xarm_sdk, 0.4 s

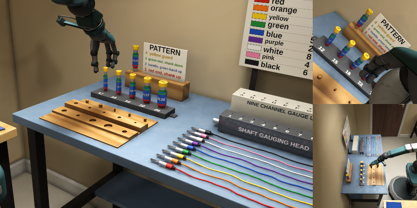R 595 34 184, 0 0 -100, 100 4 0, 56, tips 15 11 125, 24 82 126, 7 82 125. Base. Camera -227 -685 505, 79 49 -38, 55 -84 5
arm.set_servo_cartesian([594.9, 34.3, 183.7, 179.8, 0.0, 92.0])
arm.set_gripper_position(492)
arm.move_thumb(15.1, 11.3, 124.5)
arm.move_index(24.1, 81.9, 125.6)
arm.move_middle(6.7, 81.8, 125.4)
base.move(0.0, 0.0, 0.0)

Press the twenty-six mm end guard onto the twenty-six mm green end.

arm.set_servo_cartesian([593.0, 36.9, 182.5, 180.1, 0.1, 92.4])
arm.move_thumb(15.3, 10.6, 124.4)
arm.move_index(24.1, 81.7, 125.6)
arm.move_middle(6.7, 82.6, 125.4)
